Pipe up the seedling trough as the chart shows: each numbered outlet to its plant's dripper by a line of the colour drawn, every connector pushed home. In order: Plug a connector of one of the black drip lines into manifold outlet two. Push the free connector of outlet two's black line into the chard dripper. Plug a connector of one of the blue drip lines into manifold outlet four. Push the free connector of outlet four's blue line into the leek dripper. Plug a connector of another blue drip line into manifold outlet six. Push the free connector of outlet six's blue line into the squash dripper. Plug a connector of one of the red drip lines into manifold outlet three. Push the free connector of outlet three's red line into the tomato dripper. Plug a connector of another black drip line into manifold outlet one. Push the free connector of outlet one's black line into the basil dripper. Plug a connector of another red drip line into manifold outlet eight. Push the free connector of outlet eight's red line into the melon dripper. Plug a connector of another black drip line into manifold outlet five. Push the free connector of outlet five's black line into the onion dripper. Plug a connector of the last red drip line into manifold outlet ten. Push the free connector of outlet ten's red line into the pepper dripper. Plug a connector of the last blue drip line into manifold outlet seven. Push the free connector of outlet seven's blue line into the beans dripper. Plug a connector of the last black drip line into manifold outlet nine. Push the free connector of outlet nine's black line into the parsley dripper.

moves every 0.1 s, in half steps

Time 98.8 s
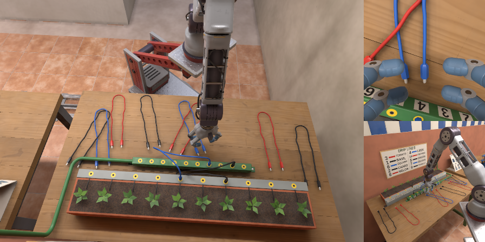C561 R526722350500600500595500532041t518471631i518528630m482528631r482472630e526579402

R498512510522498494500
R496520511535496490500
R496526511542496490500
R497536512532498492500
R500538513518500496500
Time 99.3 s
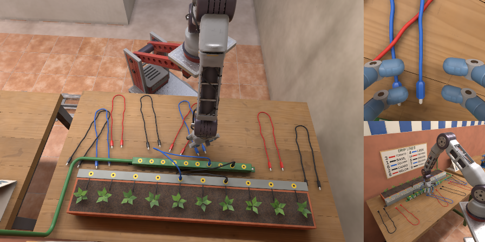C561 R525727353506596526594485532041t518471631i518528630m482528631r482472630e523589393

R501532511
R500524504
R500514504
R499510503
R493506499
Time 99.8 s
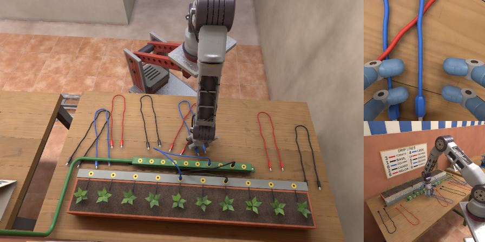C561 R525733355507596528593484532041t518471631i518528630m482528631r482472630e523593389

R487504495
R481500493
R481500493r500499501
R480500494
R482498495t500501500
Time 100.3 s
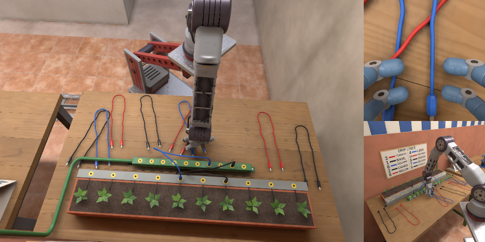C561 R521733354507596528594484532041t518471631i518528630m482528631r482472630e520594389

R493486494
R506470495496500500500
R520460491480500505500
R529458487464502508500
R528466485460502509500
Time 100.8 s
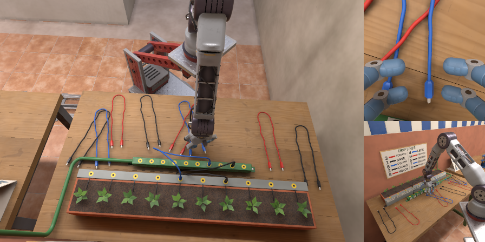C561 R523726351504599516594491533040t518472631i518528630m482528631r482472631e522586395

R517476490467502509500
R508490494480502505500
R504496498
hold
hold
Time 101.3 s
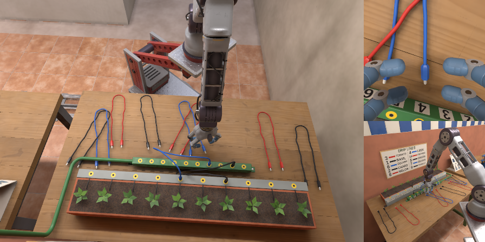C561 R526723349501600500595499532040t518472631i518528630m482528631r482472631e525580401

R499510503t500502500i500499501m500498500r500502500
R500522504500502500500t500505500i500495501m500495500r500506500
R500536504498502501500t500508500i500492500m500495500r500509500
R501544502498502501500t500503500i500495500m500495500r500505500
R501544502t500501500i500495500m500495500r500505500
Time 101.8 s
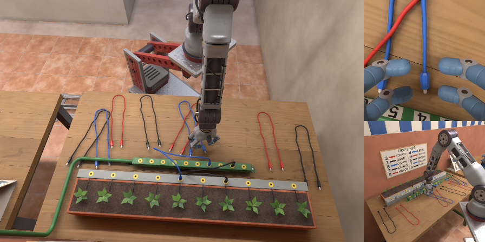C561 R526730350500600499595500531027t518479631i518522631m482523631r482479631e525584397

R500536500t500501500i500496500m500495500r500504500
R500526500t500502500i500496500m500496500r500503500
R500522500t500503500
R500516500t500501499i500496498m500496498r500504498
R500512500t500506497i500489495m500489495r500511495
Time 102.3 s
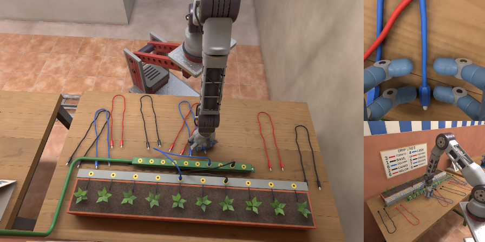C561 R526737350500600499595500531020t518481631i518517631m482517630r482483631e525588393

Rt500502500i500501500m500501500r500499500
Ri500503502m500503502
Rm500505502
Rt500501501i500497501m500501501r500499501
Rt500504501r500499501
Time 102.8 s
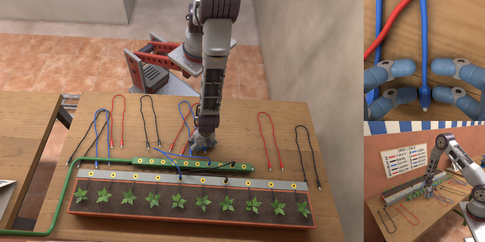C561 R526737350500600499595500531015t518484630i518515630m482517630r482483630e525589393

Rt500505501i500496501m500501501
Ri500496501
Rt500503501i500496501
Rt500503500i500496500
Ri500496500
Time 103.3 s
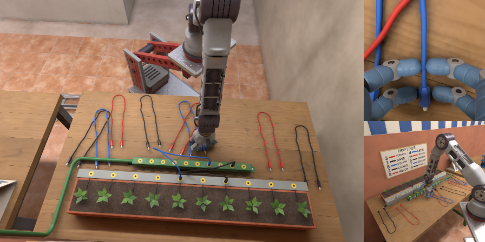C561 R526737350500600499595500531003t518490630i518509630m482517630r482483630e525589393

Rt500503500i500495500
hold
Rt500503500i500495500
Rt500502498i500494497m500494497r500506497
Rt500510493i500483489m500482490r500518490
R500506500t500517487i500474479m500474482r500526482
Rt500518487i500473478m500476483r500524483
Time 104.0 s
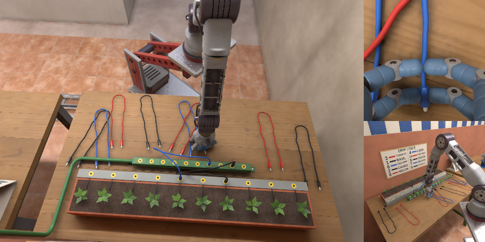C561 R526737350500600499595500531000t518492629i518507629m482511627r482488627e525589393

R500500500t500515489i500476482m500480487r500521487
R500492500t500515489i500476482m500479487
R500482500t500516489i500475481m500478486r500522486
R500472500t500517488i500474480m500477485r500523485
R500466500t500517487i500473479m500477483r500524483
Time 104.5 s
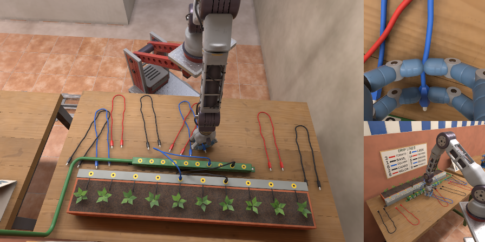C561 R526733350500600499595500531000t518493630i518507630m482511628r482488628e525587395

R500466500t500518487i500472478m500476483r500525483
R500474500t500518486i500472477m500475482r500526482
R500486500
hold
Rm500475481r500526481
hold
R497488503500502500500
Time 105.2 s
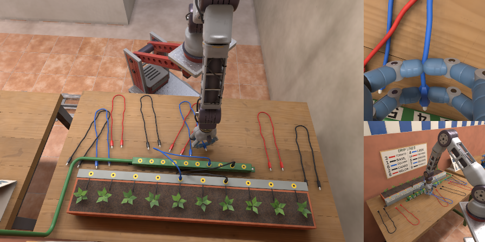C561 R526729350500600499595500531000t518493630i518506629m482511629r482488629e525583398

R491466509
R481426515500504500500
R471382524500508500500
R463348535500514500500
R459336541500522500500t501518486i500473478
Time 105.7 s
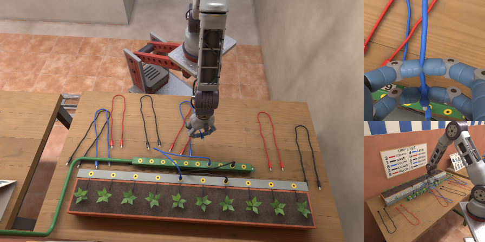C561 R520706355500600499597500525000t518493629i518505629m482511629r482488629e523569415

R456336542502534499500
R455340541502546499500
R454346539502556499500
R451352538502564499500
R449358537502568499500
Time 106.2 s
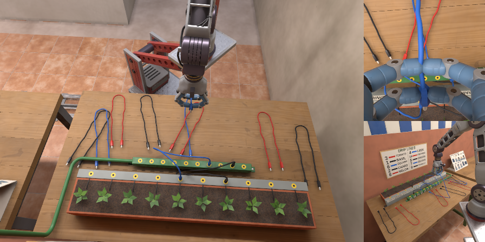C561 R509666365501600498599499484000t519493629i518505629m482511629r482488629e521555447

R446362536502570499500
R445366534502572499500
R446370531502574499500
R450374530502576499500
R456374529504578498500
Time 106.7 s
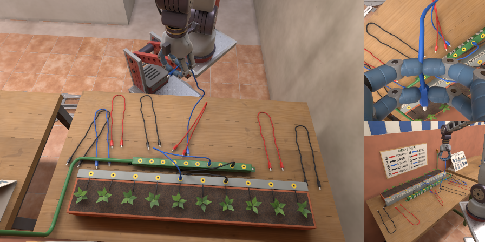C561 R496632373501600498570498429000t519494629i518504629m482511629r482488629e522552465

R469372528504578498500
R486372526502578499500
R522374523503574501500
R567382518502564499500
R617404510502548499500
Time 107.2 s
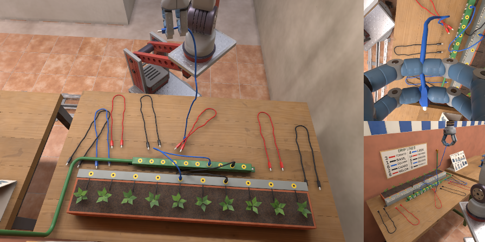C561 R497601380500600499513499401000t519494629i518504629m482511629r482488629e524551471

R652436505502528499500
R667484496
R668530493501498497500
R643582490
R599632485
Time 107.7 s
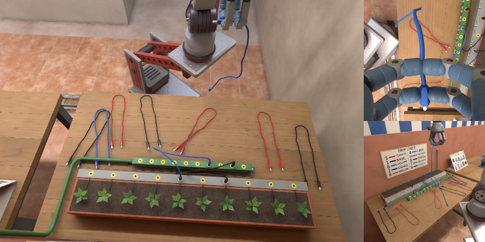C561 R536600379499600499501499400000t519494629i518504629m482511629r482488629e525551473

R549666482501506497500
R510680478501514497500
R482682471498520496500
R464678466498524496500
R454670457497530499500
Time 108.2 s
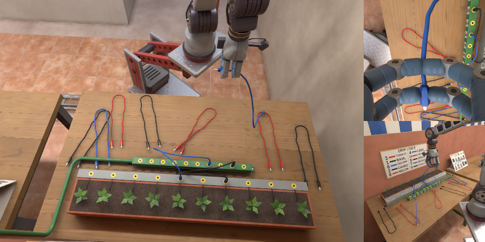C561 R539642373501600500488500401000t519494629i518504629m482511629r482488629e526552463

R447664447498538501500
R445646437488546499500
R447622432472554495500m500474480
R451592432454560495500
R456574432443560491500
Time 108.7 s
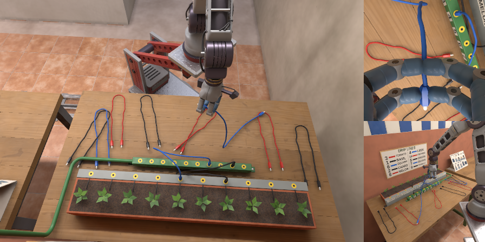C561 R526676357500599483448486416000t519494629i518504629m482511629r482488629e525556443

R459560435436558485500
R461550439431556479500r500526481
R463542442429552475500
R464538446432544472500
R470538448432538467500
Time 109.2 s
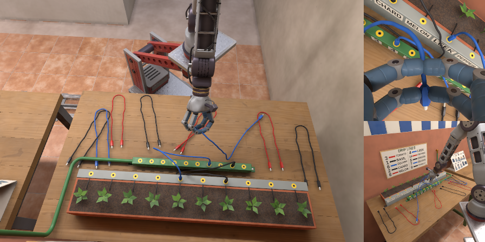C561 R516687340497575434413465465000t519494629i518504629m482511629r482488629e522560432

R471538452433532465500
R470538454435528464500
R471542456435522464500
R474548457433518465500
R476558462435512468500
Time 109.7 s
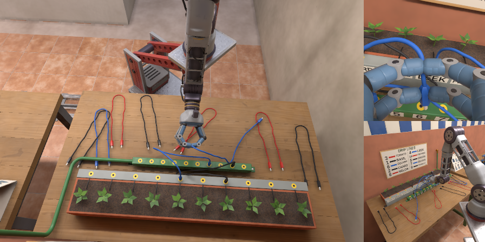C561 R509696327495530405401486501000t519494629i518504629m482511629r482488629e514583399

R482568471443506476500
R489570481455502483500
R494562492473502493500
R499544498
R500522500
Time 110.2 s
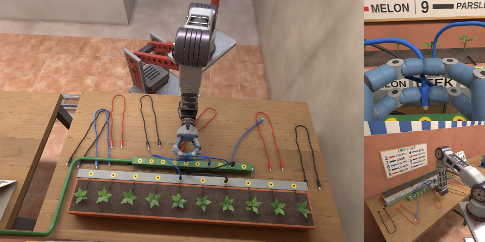C561 R506710323493499400400501507000t519494629i518504629m482511629r482488629e509615377

hold
hold
hold
R502512504504500498500
R502524508505500498500
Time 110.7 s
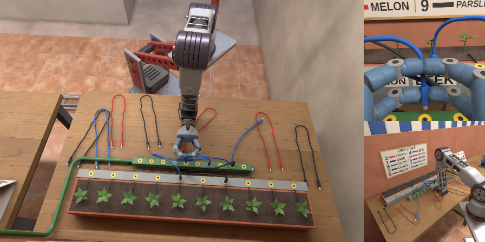C561 R506712323493500400400501507000t519494629i518504629m482511629r482488629e509617377

R502524505505500498500
R500516500
R500508496
R500508496
R499510498
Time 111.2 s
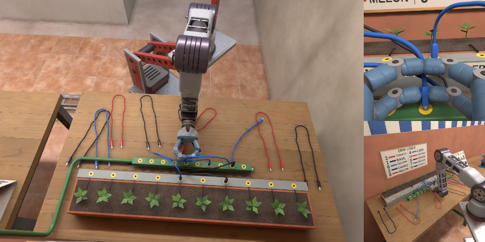C561 R507716323493502400400502507000t519494629i518504629m482511629r482488629e509619376

R500512500
R501516502
R501520502
R499522503
R499524503
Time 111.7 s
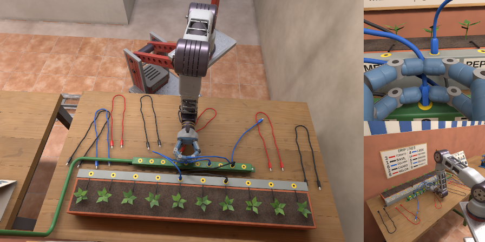C561 R506718323493502400400502507000t519494629i518504629m482511630r482488629e509622374

R499522503
R500518504
R502510504
R501502502
R501500502
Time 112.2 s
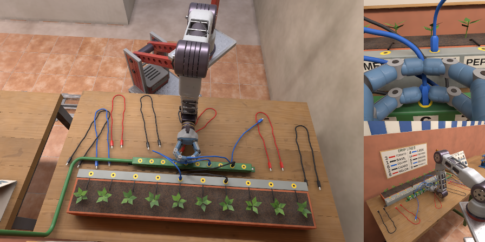C561 R507719323493502400400502507000t519494629i518504629m482511630r482489629e509623374

R498498501
hold
hold
R501498502
Rt499516488i500476480m500476481r500524483
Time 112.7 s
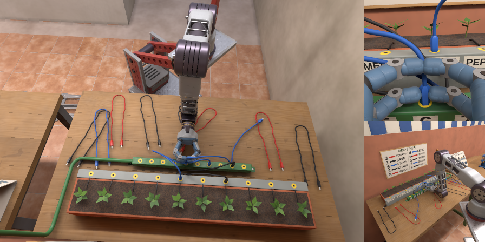C561 R506719323493502400400502507000t519494629i518504629m482511630r482488629e509623374

Rt499506495i500489491m500486491r500514492
R500500500t500495500i500505499m500499499r500501500
Rt500491501i500511501m500504501r500496502
Rt500490502i500512501m500505501r500495502
Rt500489503i500513502r500495502
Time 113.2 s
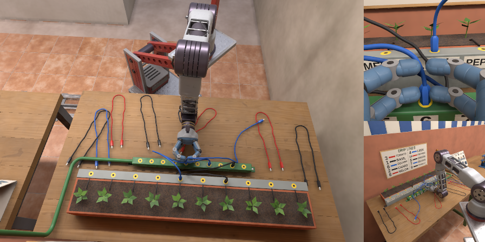C561 R507719323493502400400502507010t519487630i518512630m482514630r482486630e509622374

R500500500t499494502i500505501m500504501
Ri500500501r500499500
R500500504t500500501i500499500
R501500511t500502499i500499500
R501500522t500499499i500503500m500505500r500497500
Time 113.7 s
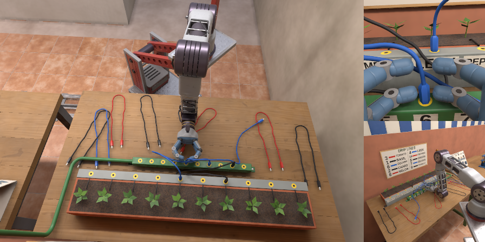C561 R507719324493502400400502507019t518482631i518517631m482517631r482484631e509623374

R502498532t500498499m500505500r500496500
R504494533506500495500i500503500m500503500
R509486529518500487500t500496500i500505500m500503500r500495500
R526478528533498476500t500493501i500508500m500506500r500492500
R548474537546498466500t500493501i500508500m500506500
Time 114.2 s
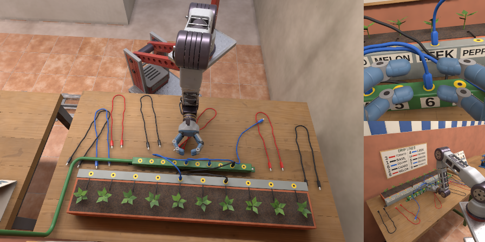C561 R509717331494515401401510507030t518477631i518523631m482523631r482477631e510613378

R571474544552498461500t500495500r500495500
R583478548554500460500
R591484546553500462500
R595488549552502465500
R599492549554504469500
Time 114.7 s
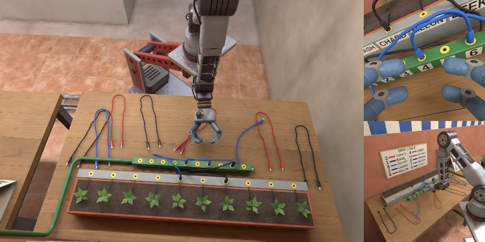C561 R530713343507556417409537518040t518472631i518528631m482528631r482472631e526583398

R603494547554506473500
R607496546554508478500
R609500547553510480500
R603504543551510486500
R593508539547510492500
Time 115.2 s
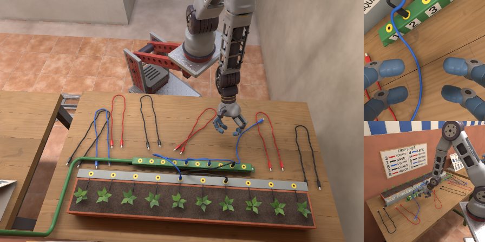C561 R557713356515584448420541543040t518472631i518528631m482528631r482472631e540569416

R585508536544510495500
R563506528534508498500
R538506516521506502500
R521508508513506505500
R522510510512506503500
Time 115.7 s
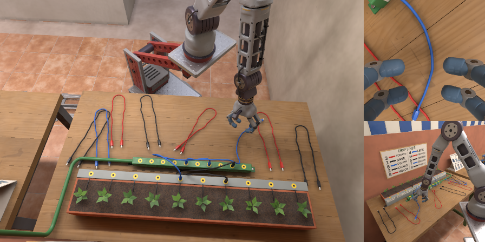C561 R571715362512595470424528558040t518472631i518528631m482528631r482472631e547569419

R527508512513504500500
R528506513513504500500
R525506511513504500500
R523504512514504502500
R527510512518506505500
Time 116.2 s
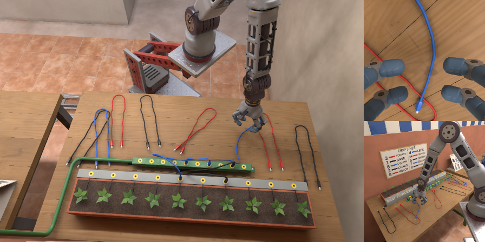C561 R577716365510598481426520564040t518472631i518528631m482528631r482472631e551571418

R541520518527514510500
R546530519531516514500
R530530513523512512500
R513524505512506508500
R503514501
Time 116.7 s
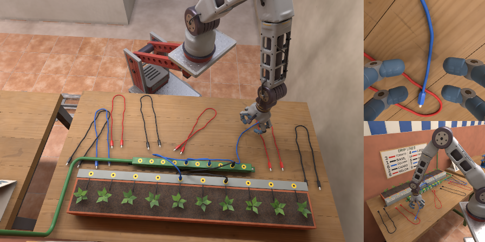C561 R585723369500600499432501573040t518472631i518528631m482528631r482472631e560578413

hold
hold
hold
R499508503t500505500i500497500m500497500r500503500
R499520507500502500500t500507500i500494500m500495500r500507500
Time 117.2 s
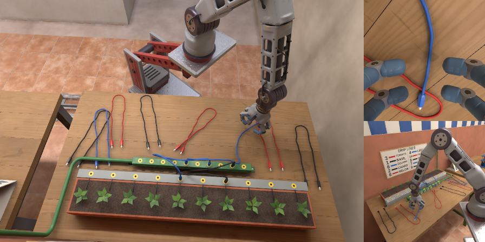C561 R585724369500600500432500573037t518474631i518527631m482526631r482473631e560579412

R498534510502506499500m500495500r500505500
R497542508502506499500i500494500m500495500r500505500
R497542503500504500500i500494500m500495500r500505500
R499536503t500501500m500495500
R501528502t500502500r500503500
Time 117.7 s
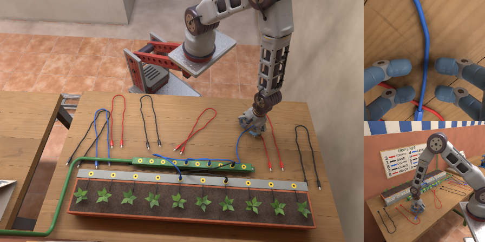C561 R584734371500600500434500575023t518479631i518518631m482519631r482481631e563584407

R500522500t500503500
R500516500t500503498i500493497m500493497r500507497
R500510500t500500499i500500499m500499500r500501500
R500506500t500501500i500501500m500501500
Rr500497501
Ri500499501m500499501r500501501
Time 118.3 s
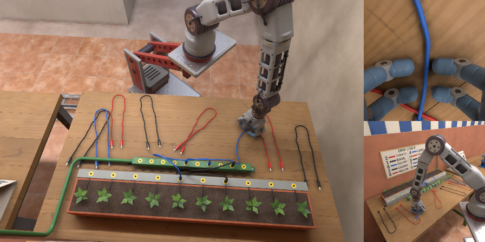C561 R584737371500600500434500575018t518482630i518516630m482516630r482484630e565587405

Rt500504501i500496501m500496501r500504501
Rt500505501
Rt500505500i500495500m500495500r500505500
Rt500504500i500495500m500495500r500505500
Rt500503500i500495500m500495500r500505500
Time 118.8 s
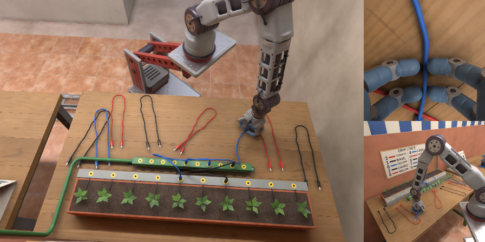C561 R584737371500600500434500575006t518489630i518510630m482510630r482490630e565587405

Rt500503500i500495500m500495500r500505500
Rt500504500i500495500m500495500r500505500
Rt500504500i500495500m500495500r500505500
Rt500505500i500495500m500494500r500501500
Rt500505499i500497499m500499499r500501499
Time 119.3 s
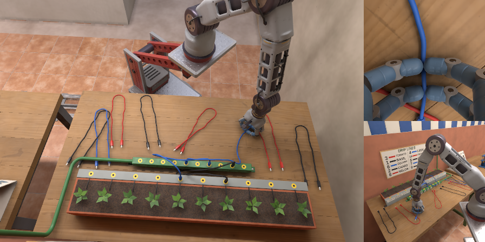C561 R584736371500600500434500575000t518491632i518508632m482508632r482491632e564587405

Rt500505496i500492495m500492495r500508495
Rt500512490i500481486m500481486r500521486
Rt500519485i500472477m500473477r500529477
Rt500520484i500470475m500471475r500530475
R498496501
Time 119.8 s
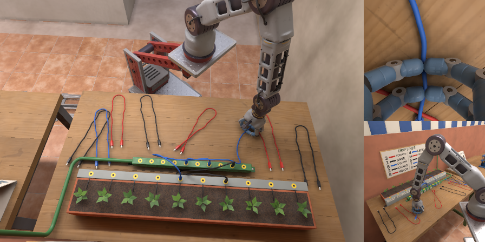C561 R584737371500600500434500575000t518492631i518507631m482507630r482493630e565587405

R498490501
R500490500m500472476r500529476
Ri500471475
hold
R500498500
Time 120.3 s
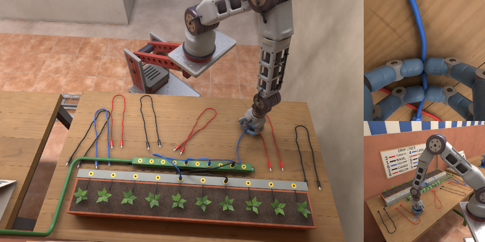C561 R584735371500600500434500575000t518492631i518507631m482507630r482492630e564586406

R498496501
R492486497500494500500
R483476492500486500500
R469474486500472500500
R457482482500456500500
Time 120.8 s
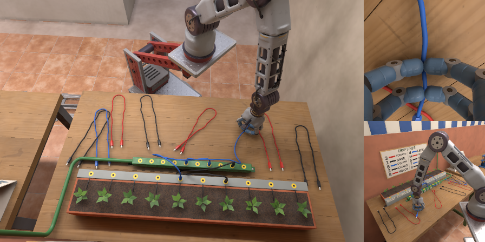C561 R580731369500600500424500566000t518492631i518507631m482507630r482492630e561583407

R451496479500448500500
R451508479500446500500
R452522478500448500500
R454526481500454500500
R463526486500468500500
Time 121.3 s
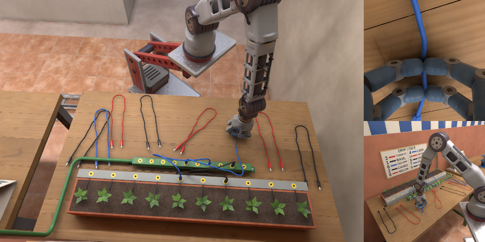C561 R567735364500600500404500527000t518492631i518507631m482507630r482492630e553585402

R473518490498482501500
R487510495
hold
hold
R500500500
Ri500472476r500528477
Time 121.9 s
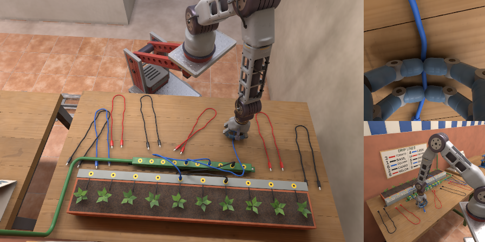C561 R565736363500600500403500523000t518492631i518507631m482507630r482492630e552586400

Rt500513489i500479484m500480484r500521484
Rt500501496i500496495m500496495r500504495
Rt500491500i500510500m500509500r500491500
R500500500502500499500t500490500i500512500m500511500r500489500
Rt501490501i500514502m500512501r500489501
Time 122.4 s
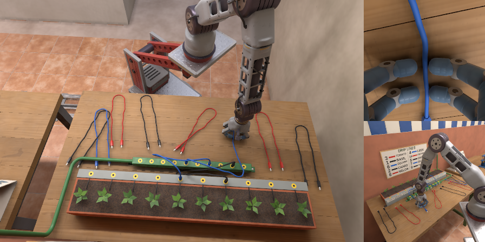C561 R565736363500600500403500523016t518483631i518515630m482515630r482484630e552586400

Rt500496500i500506501m500506501r500495501
Rm500502500
R500498500
R500488500t500497500i500503500m500503500r500497500
R500478500t500499500i500501500m500501500r500499500
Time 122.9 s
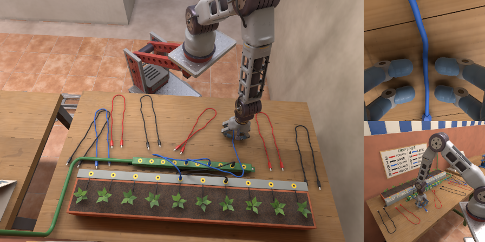C561 R565735363500600500403500523024t518480630i518520631m482520631r482480631e551586400

R500468500497500499500t500496500i500504500m500504500r500496500
R501464502495500498500t500494500i500506500m500506500r500494500
R502456508495502498500t500493501i500507500m500507500r500493500
R502450514495502498500t500495500
R505448524497502499500
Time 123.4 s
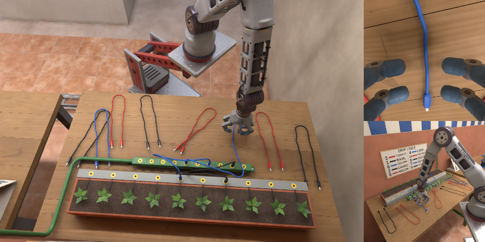C561 R565724365502600496403503524039t518472631i518527631m482527631r482473631e549578408

R507456534499504498500
R509480538503506501500
R507504539506506504500
R505520526508504503500
R503518512505500502500
